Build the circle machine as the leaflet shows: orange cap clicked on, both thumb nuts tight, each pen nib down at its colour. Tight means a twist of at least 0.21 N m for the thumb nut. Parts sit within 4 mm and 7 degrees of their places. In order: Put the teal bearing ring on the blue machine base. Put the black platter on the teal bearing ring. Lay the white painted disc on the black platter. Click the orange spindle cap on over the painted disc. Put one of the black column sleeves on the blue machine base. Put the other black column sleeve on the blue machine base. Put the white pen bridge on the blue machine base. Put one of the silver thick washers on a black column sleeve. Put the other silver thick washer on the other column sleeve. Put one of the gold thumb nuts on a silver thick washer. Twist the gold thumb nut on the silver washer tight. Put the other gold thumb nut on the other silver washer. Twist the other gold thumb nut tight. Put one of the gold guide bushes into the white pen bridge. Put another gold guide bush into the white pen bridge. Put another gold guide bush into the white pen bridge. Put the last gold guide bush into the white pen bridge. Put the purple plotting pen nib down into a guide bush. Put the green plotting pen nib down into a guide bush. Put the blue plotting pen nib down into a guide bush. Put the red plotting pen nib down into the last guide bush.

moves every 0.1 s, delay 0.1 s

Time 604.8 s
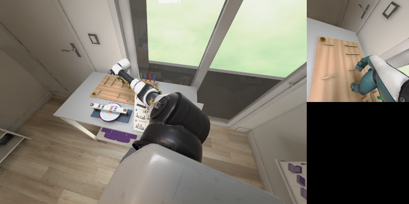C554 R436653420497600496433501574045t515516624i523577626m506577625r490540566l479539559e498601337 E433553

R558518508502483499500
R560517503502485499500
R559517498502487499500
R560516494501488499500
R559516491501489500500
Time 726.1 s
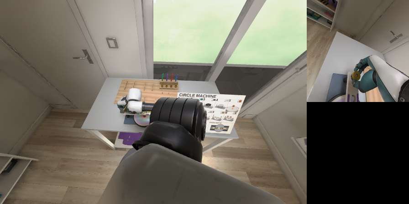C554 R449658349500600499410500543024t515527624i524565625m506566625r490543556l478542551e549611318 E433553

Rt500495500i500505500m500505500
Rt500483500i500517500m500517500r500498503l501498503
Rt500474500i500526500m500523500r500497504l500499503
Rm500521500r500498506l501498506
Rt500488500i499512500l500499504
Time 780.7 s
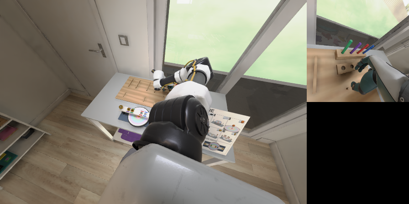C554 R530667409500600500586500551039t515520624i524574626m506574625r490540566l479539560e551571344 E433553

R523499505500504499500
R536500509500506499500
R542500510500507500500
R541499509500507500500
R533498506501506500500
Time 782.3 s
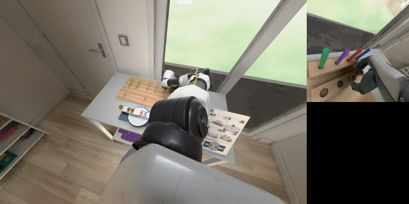C554 R551676415500600500592500539039t515520624i524574626m506574625r490540566l479539560e552586337 E433553

R498506498
hold
hold
hold
Rt500511500i500487500m500488500
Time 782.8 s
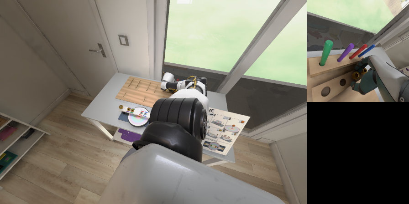C554 R551678415500600500592500539039t515520624i524574626m506574625r490540566l479539560e551590335 E433553

hold
Rt500511500i500487499m500487499
Rt500503500
Rt500502499i500497499m500499499
Rt501509497i499496498m500498498r500500498l500501498
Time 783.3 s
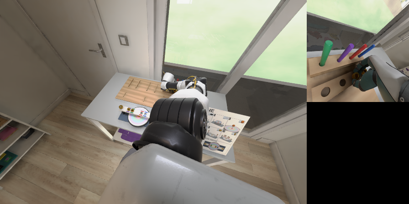C554 R551678415500600500592500539018t515528624i524561626m506562625r490540566l479539560e551590335 E433553

Rt502516495i499493497m499495497r500500497l501500497
Rl501501497
Ri498492498m500493498r500500497l501501497
Rr500500497
Ri498491498l500500498
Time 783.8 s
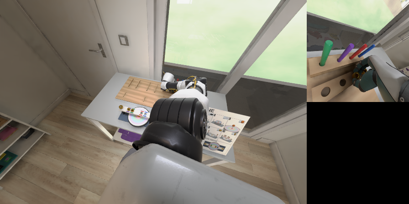C554 R551678415500600500592500539016t515530624i524561626m506561625r490540562l479540555e551590335 E433553

Rr500500497l500500498
R499490499
R498479499t501514496r500501497l500501498
R487470501500502500500
R471468504500505500500
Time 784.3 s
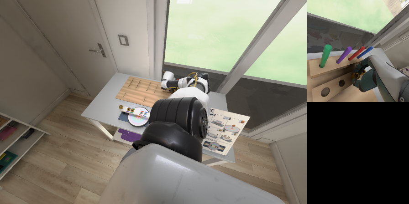C554 R549673415500600501592500538016t515530624i524561626m507561625r491541558l479541552e553581339 E433553

R456468506500507500500r499501499l500501498
R448470507500507500500
R444472506500505500500
R442476505499504500500r500501499
R440477503
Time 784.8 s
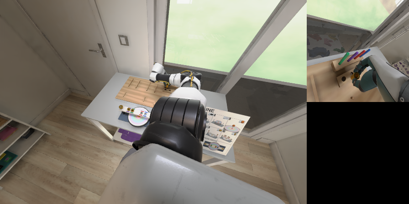C554 R526660419500600501596500529016t515530624i524561626m507561625r490542557l478542551e540590341 E433553

R439480500500499499500
R438481498501496499500
R438484495500494500500
R438485492500492500500
R438487488500490500500
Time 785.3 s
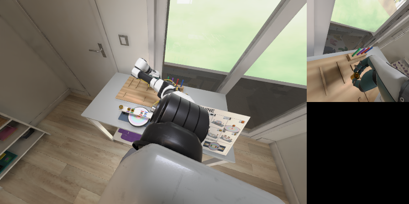C554 R494651418500600500593500537016t515530624i524561626m507561625r490542556l478542551e515602338 E433553

R440489482501487500500
R443491476501483500500
R448492469500481500500
R455494463500479501500
R465496458500478500500
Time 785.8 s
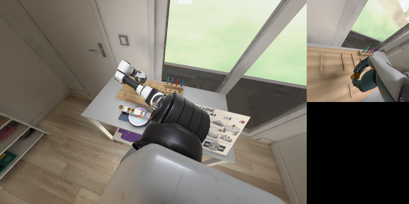C554 R470648407500600501580499559016t515530624i524561626m507561625r490542556l478542551e504610331 E433553

R475498453500478500500
R484499449500478500500
R493500444500478501500
R501501441499479501500
R509501439499480500500
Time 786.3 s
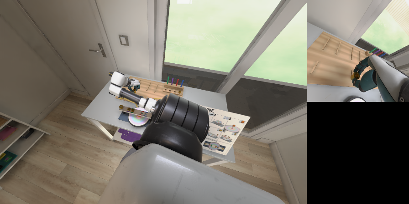C554 R463648380500600501551499586016t515530624i524561626m507561625r490542556l478542551e516620319 E433553

R516502438499482500500
R521503438499483500500
R525503441499485500500
R527503444499486500500
R525505453499489500500
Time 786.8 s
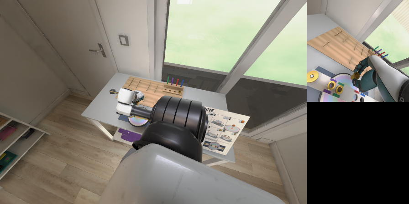C554 R473650355499600501529499596016t515530624i524561626m507561625r490542556l478542551e538625303 E433553

R518507467500492500500
R510508482500495499500
R503506492
R500504498
R499502500499500500500
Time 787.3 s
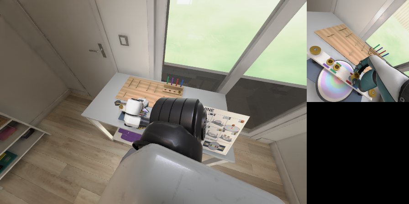C554 R479653346500600501521499598016t515530624i524561626m507561625r490542556l478542551e546625293 E433553

R499501499
R499500499
R498500499
hold
hold
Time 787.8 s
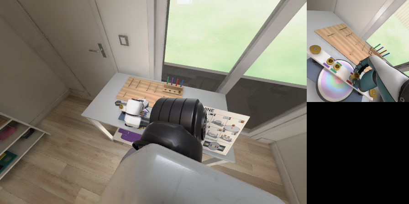C554 R478654346500600500521500598016t515530624i524561626m507561625r490542556l478542551e546625293 E433553

R499499499
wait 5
R498500500
hold
R498500500
hold
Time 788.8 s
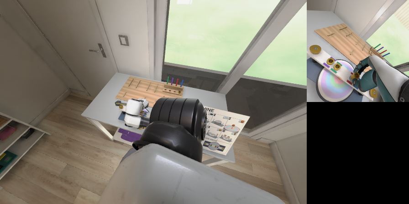C554 R478654346500600500521500598016t515530624i524561626m507561625r490542556l478542551e546625293 E433553

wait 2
R498500499
R498501498
R498503498
R499505498
R499506499
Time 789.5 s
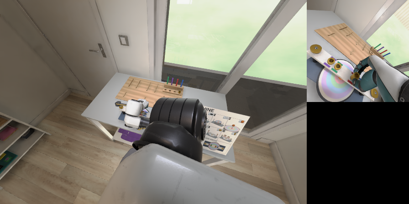C554 R478656346500600500521500598016t515530624i524561626m507561625r490542556l478542551e546625292 E433553

R499505499
R499505499
R499505499
R500505499
R499505499
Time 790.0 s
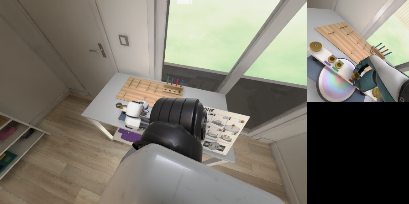C554 R478659346500600500521500598016t515530624i524561626m507561625r490542556l478542551e546626290 E433553

R499506499
R499505499
hold
Rt503514496i498491497r500501500
R499500499500500500500
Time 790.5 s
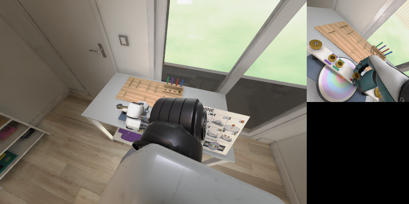C554 R478661346500600500521500598016t515530624i524560626m507561625r490543556l478542551e546626289 E433553

hold
Rt501514496i499492497m499495498
Rt500507499i499496499m500498499
R499499499t500499500i500501500m500501500
R500492499500501500500t500498500i500503500m501503500
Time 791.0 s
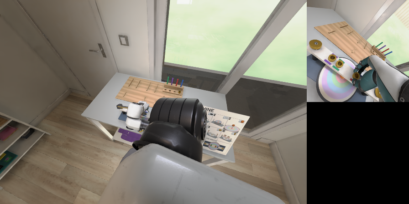C554 R479661346500600500521500598018t515528624i524561626m506562625r490543556l478542551e546626289 E433553

R502481500500503500500t500496500i500505500m500504500
R509477505500507500500t500490500i500513500m500512500r500498502l500499502
R519482511500513500500t500492500i500511500m500510500r500498504l500499503
R528494518500517499500t500496500i500507500m500507500r500497504l501498506
R532502524500520499500r500499506l500499504
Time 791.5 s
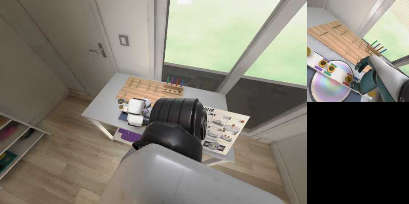C554 R485654350499600501535500594038t515520624i524574626m507573625r490541560l478540554e553618302 E433553

R532508529500521499500
R529510531500522500500r500500504l500500502
R525511533500522500500i500499500
R523511535500522500500r500500502
R522511537500522500500l500500502
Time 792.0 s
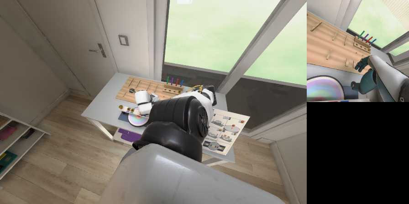C554 R499660365500600501566500576038t515520624i524573626m507574625r490540565l478540558e559588331 E433553

R521510539500522500500
R521508541500522500500
R523507543499522500500l501499501
R526506544500521499500
R529505546500521499500
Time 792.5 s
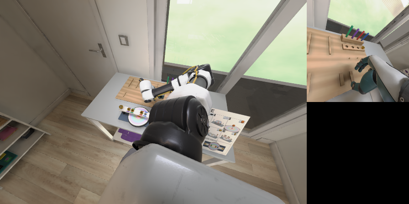C554 R511664385500600500588500547038t515520624i524573626m507574625r490540566l479539560e553578340 E433553

R535504546500520499500
R540502545500518500500
R546502539501514500500
R550501532501511500500
R555500525501507499500
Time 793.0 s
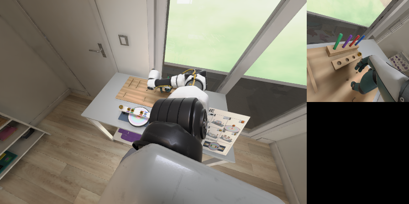C554 R531667405500600500598500521038t515520624i524573626m507574625r490540566l479539560e550582340 E433553

R559500518500505499500
R559500511
R557501505
R546503502501500500500
R530507499501501500500
